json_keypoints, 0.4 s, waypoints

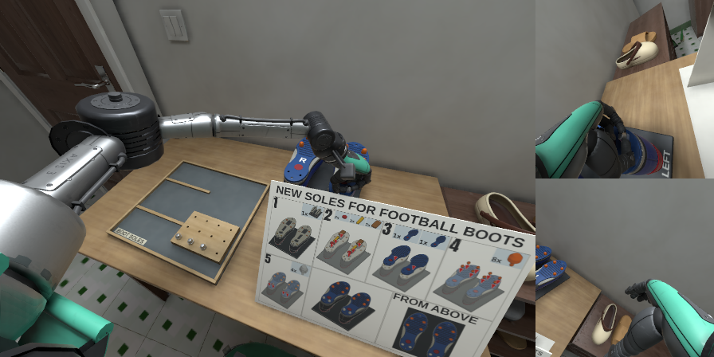R 481 -335 551, 0 0 -100, 100 0 0, 96, tips 15 -12 123, 21 106 124, 4 106 125, -13 107 122, -28 104 102. L 540 -30 132, 0 0 -100, -54 84 0, 3, tips 18 -33 106, 18 -59 108, 6 -44 66, -9 -40 58, -21 -40 53. Base. Head 20 39. Camera 129 29 554, 66 27 -71, 34 -94 -4
{"right": {"points": [481.8, -335.4, 670.6, 423.2, -335.3, 550.9, 539.2, -335.0, 550.4], "thumb": [14.9, -12.0, 123.1], "index": [21.1, 105.6, 124.2], "middle": [4.0, 106.3, 125.3], "ring": [-12.5, 106.7, 121.6], "little": [-28.1, 104.4, 102.2]}, "left": {"points": [540.0, -29.7, 252.1, 533.9, -19.9, 132.1, 546.3, -39.2, 132.1], "thumb": [18.0, -33.5, 106.0], "index": [18.4, -59.4, 107.6], "middle": [6.2, -43.5, 65.9], "ring": [-9.5, -40.0, 58.3], "little": [-21.1, -39.9, 53.2]}, "base": [0.0, 0.0, 0.000], "head": [0.349, 0.681]}

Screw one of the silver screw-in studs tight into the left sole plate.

{"right": {"points": [480.9, -335.0, 671.0, 422.5, -335.0, 551.2, 538.5, -334.7, 550.8]}, "left": {"points": [539.5, -28.8, 252.8, 536.3, -20.1, 132.7, 541.9, -39.3, 132.9], "thumb": [18.1, -36.4, 105.0], "index": [19.4, -55.3, 106.8], "middle": [6.2, -44.5, 63.9], "ring": [-9.5, -41.0, 56.8], "little": [-21.2, -41.1, 51.5]}}
